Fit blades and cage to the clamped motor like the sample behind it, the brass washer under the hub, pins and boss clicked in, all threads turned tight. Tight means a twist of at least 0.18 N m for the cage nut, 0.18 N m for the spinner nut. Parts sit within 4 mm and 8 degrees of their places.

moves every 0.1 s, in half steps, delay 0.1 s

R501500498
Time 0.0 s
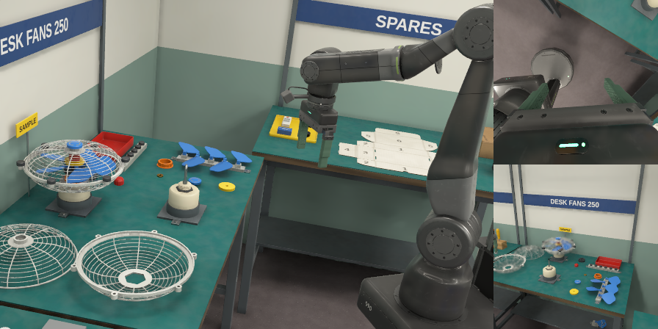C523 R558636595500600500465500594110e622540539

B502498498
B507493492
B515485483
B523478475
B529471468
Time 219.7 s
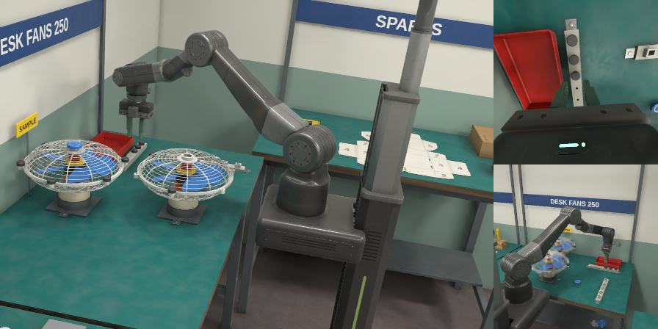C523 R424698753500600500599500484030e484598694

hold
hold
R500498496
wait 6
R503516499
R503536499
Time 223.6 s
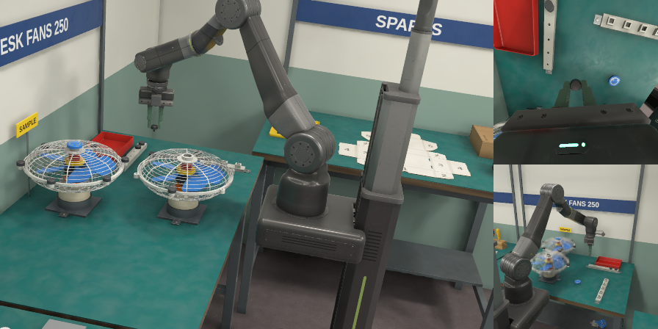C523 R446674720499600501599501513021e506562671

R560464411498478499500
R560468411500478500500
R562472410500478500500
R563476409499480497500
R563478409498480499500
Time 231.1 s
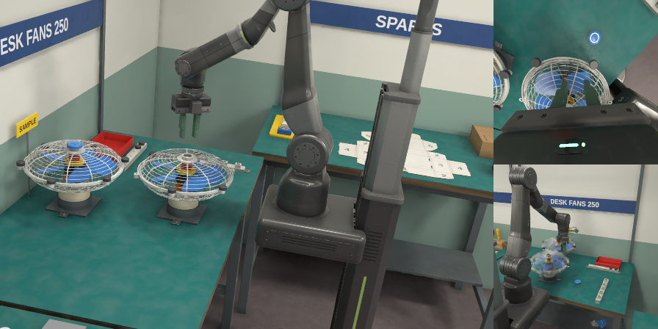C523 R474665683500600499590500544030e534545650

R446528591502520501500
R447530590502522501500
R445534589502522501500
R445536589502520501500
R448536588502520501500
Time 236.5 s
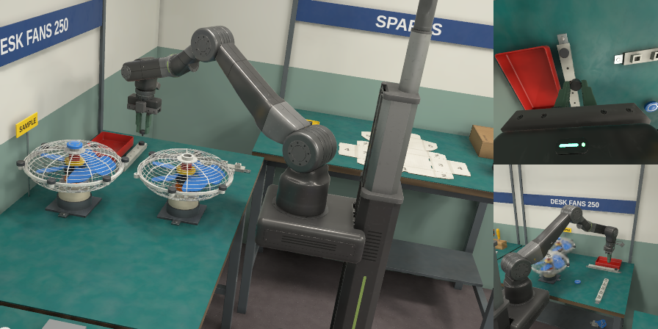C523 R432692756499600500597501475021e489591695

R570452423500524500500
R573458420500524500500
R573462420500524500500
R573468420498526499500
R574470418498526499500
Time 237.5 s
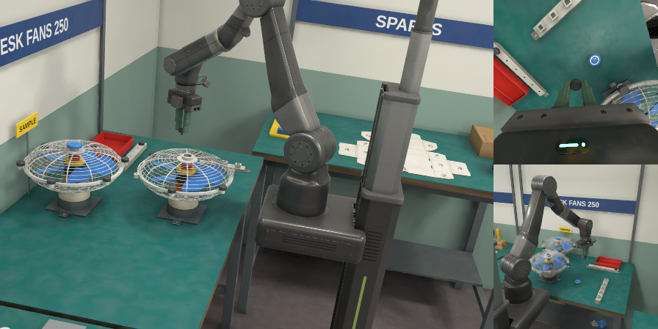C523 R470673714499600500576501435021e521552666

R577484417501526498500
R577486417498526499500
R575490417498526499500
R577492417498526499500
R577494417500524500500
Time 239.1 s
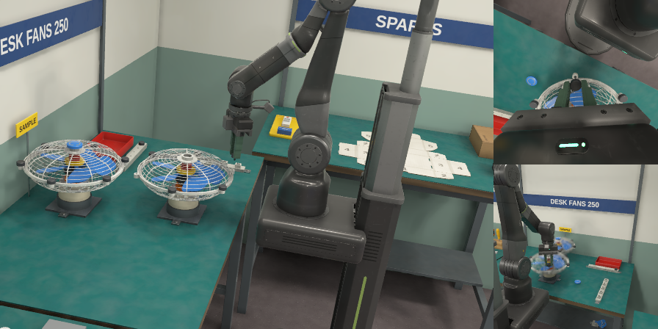C523 R513671667500600500535500406021e565540641

hold
hold
hold
R497502501
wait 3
R498520499
R496540500
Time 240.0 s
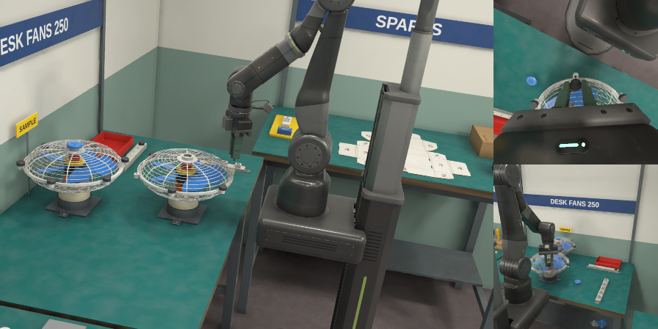C523 R512671667500600500535500406021e564540642

R496544500
R497534501
R500522500
R500514500
R500514500
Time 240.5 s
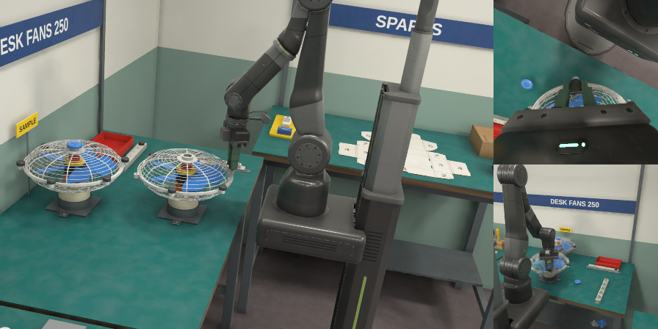C523 R512680667500600500535500406021e551541644

R500518500
R500522500
R500518500
R498512499
R498504499
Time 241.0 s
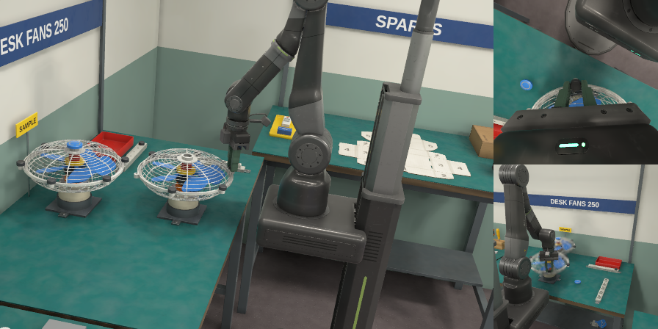C523 R512681667500600500535500406021e548541644

hold
hold
R498500499
R498498499
R498496499
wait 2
R498496499499500502510
R498496499499500502509
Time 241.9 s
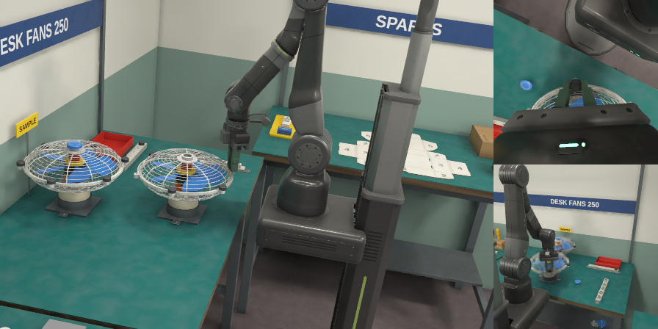C523 R512681667500600500535500406021e549541644

hold
hold
R500498500
hold
hold
hold
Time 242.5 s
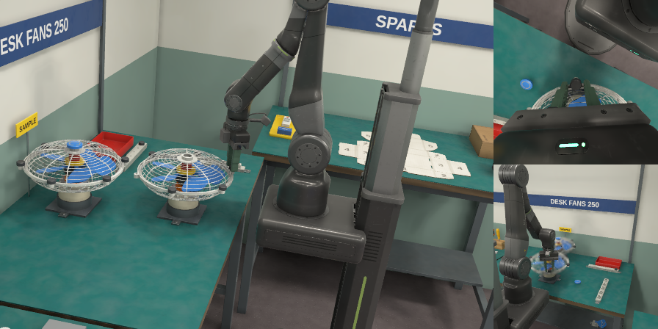C523 R511681667500600500535500406030e549541644

R499472502500498500500
R494444508500494500500
R480438528502482501500
R460450549501472498500
R448472564501468498500
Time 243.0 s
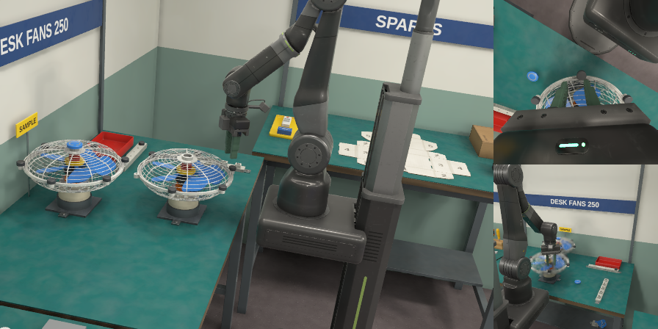C523 R508670672499600500544501410030e559540643

R443492570500464500500
R442506572500462500500
R442514572500462500500
R443518570502462501500
R443522570502464501500
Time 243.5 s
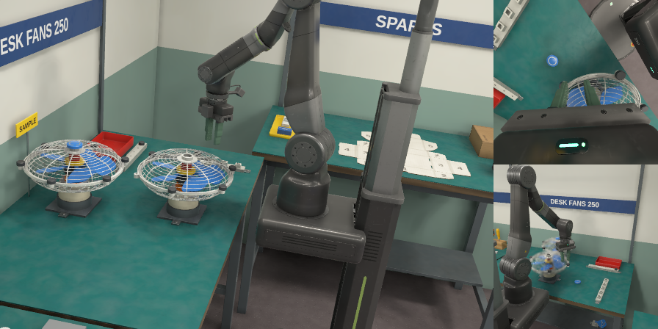C523 R493670691500600499571500430030e543542650

R445524571502464501500
R445524571502462501500
R444522568500462500500
R444522568500464500500
R443524570502464501500
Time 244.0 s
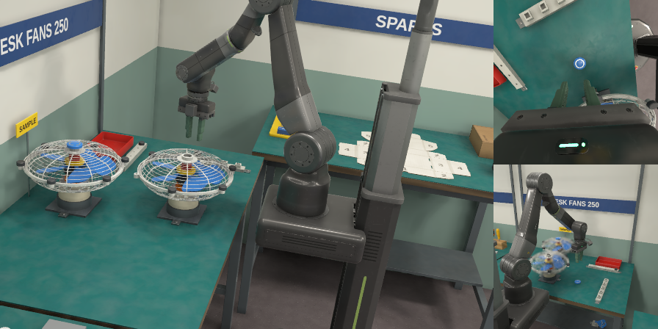C523 R477676710500600499591500458030e525550664

R445524571502462501500
R446522569502462501500
R446522569502464501500
R444522568500464500500
R444524568500462500500
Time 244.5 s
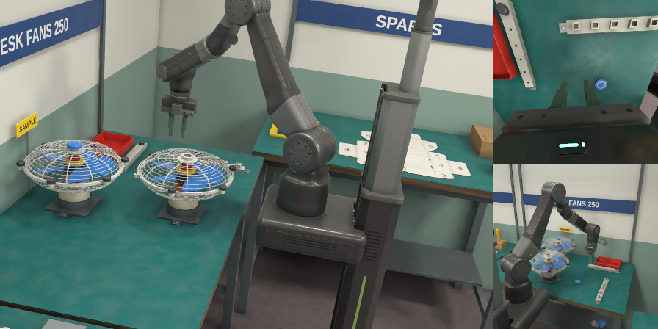C523 R462683729500600500600500492030e510561677

R446524569501462503500
R446522569501464503500
R446520569502464501500
R444522568502462501500
R444524568500462500500
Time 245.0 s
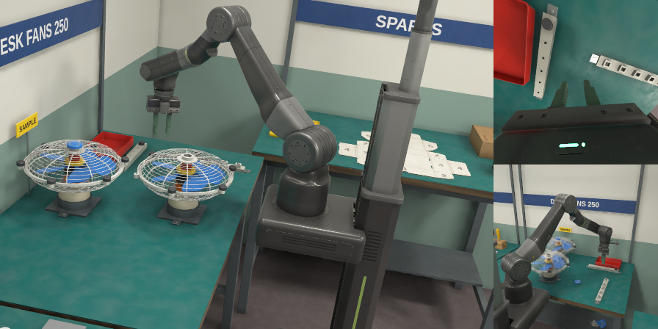C523 R446690749500600500596500527030e498577690

R446522569500464500500
R446522569502464501500
R445522566502464501500
R452518557502468501500
R464514545501476503500
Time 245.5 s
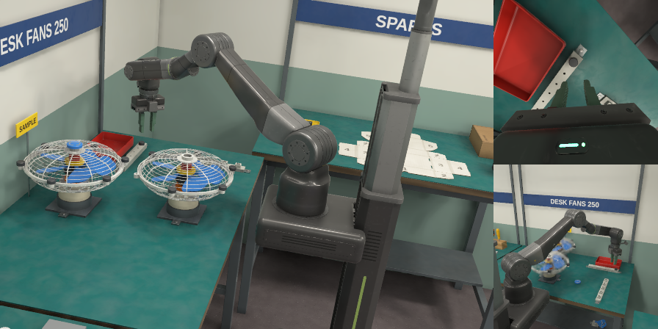C523 R431697768501600499581500558030e488600702

R481506524501486503500
hold
hold
hold
hold
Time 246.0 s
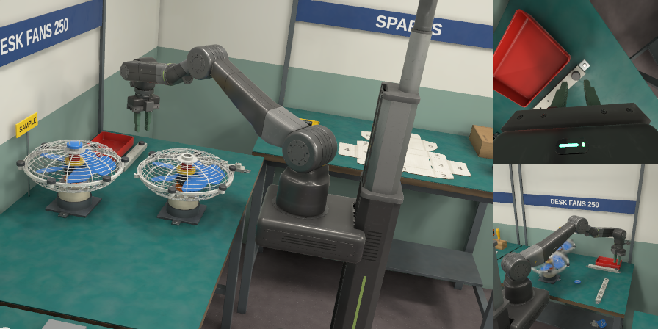C523 R427698772500600500576501565030e485611705

hold
R503496499
hold
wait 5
R502516496
R503534495
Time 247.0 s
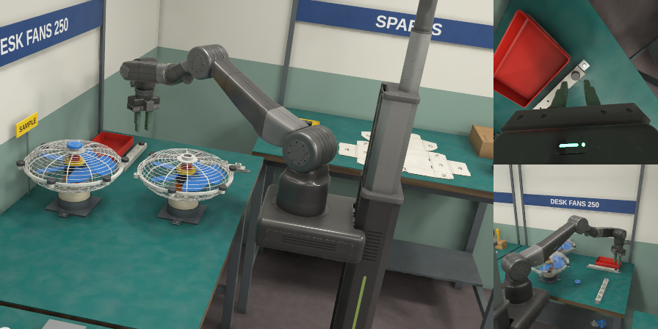C523 R427698772500600500576501565030e485610705

R503546495
R501544498
R501536498
R501526498
R501510498
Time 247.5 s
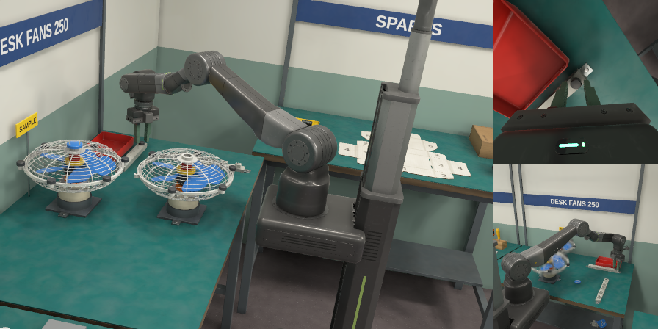C523 R428710772500600499576501565030e484616706

hold
R502498496501500498470
hold
hold
R503496499
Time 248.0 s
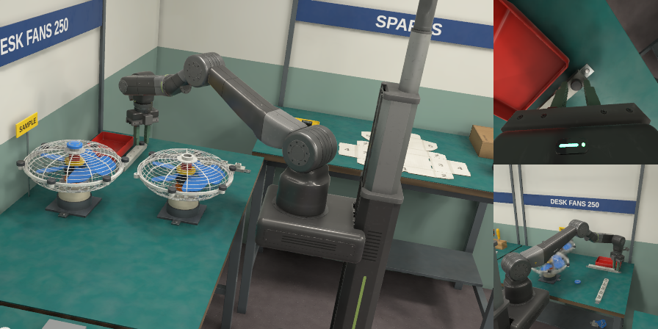C523 R427711772501600500576500565025e483617706

hold
hold
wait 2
R501474498502498501500
R501448494
R503424475500492500500
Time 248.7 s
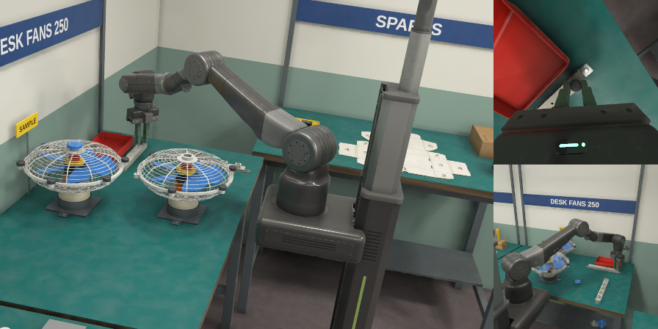C523 R427707772500600500575500566021e483616706

R509418451500486500500
R510422427500480500500
R512438408500476500500
R515456398498472499500
R516466392498472499500
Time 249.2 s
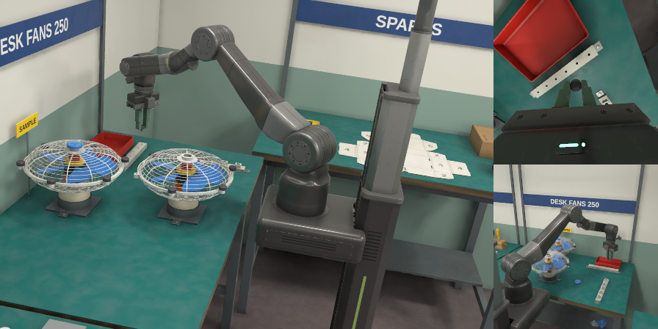C523 R430689755500600501563500577021e488594696

R515474389500472500500
R515478389500470500500
R515480389498470499500
R515482389498472499500
R515482389500472500500
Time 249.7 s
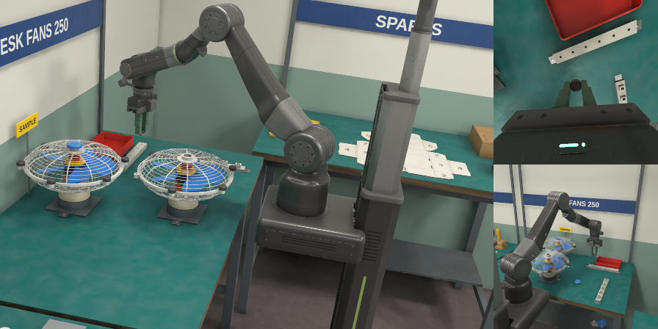C523 R433683725500600500540500592021e493575678

R515482389500472500500
R515482389500472500500
R515482389498470499500
R514482391498470499500
R514482391500472500500
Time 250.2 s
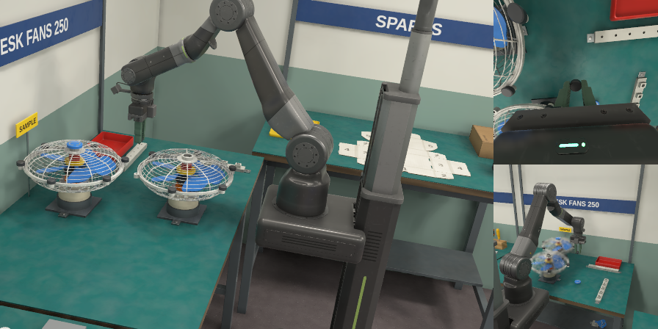C523 R437679695500600500514500599021e500563661

R515482389500472500500
R517482390498470499500
R516482392498470499500
R514482391500472500500
R515482389500472500500
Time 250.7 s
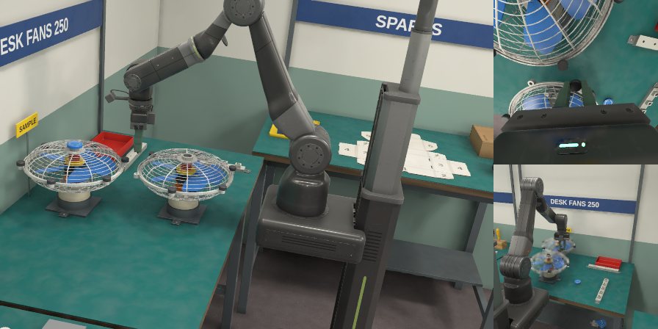C523 R440674666500600501486500599021e507556646

R515482394498472499500
R513486411498476499500
R511488434497482501500
R506492465
R504496488500498500500
